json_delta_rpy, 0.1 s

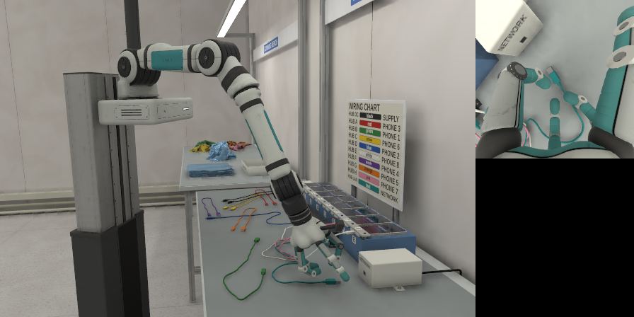R 691 -198 894, 39 11 -92, -88 -24 -40, 30, tips 0 -23 132, 113 -36 129, 14 19 132, -13 19 132, -113 -37 129. Base. Camera 758 -1249 1366, -27 95 -16, 96 27 -3

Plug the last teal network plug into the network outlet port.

{"arm": {"position": {"x": 3.0, "y": 0.8, "z": -7.6}, "rotation": {"roll": 0.1, "pitch": -0.2, "yaw": -0.2}}}
